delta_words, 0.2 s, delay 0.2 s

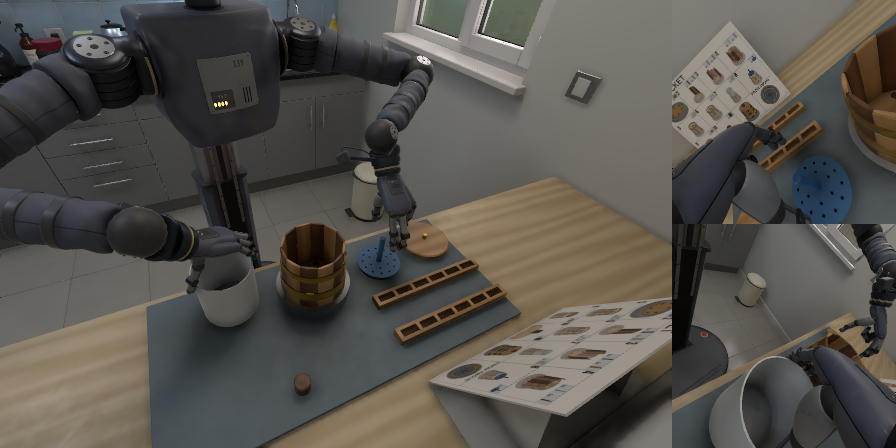R -211 511 421, 2 100 3, 60 -4 80, 96, tips 16 -25 115, 22 111 121, 4 110 123, -12 106 122, -28 103 103. L 142 516 552, 0 100 0, -39 0 92, 92, tips 15 6 124, 23 -100 126, 6 -102 125, -10 -40 66, -21 -39 59. Base. Camera 1530, 3 67 74, 100 -5 0

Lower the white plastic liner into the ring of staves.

R right 11 up 79 away 4t499505502i499488504m500494502r500497500l500499501 L away 1 close 40t500476501i500520500m500520500r500500499l500500500 B500500500
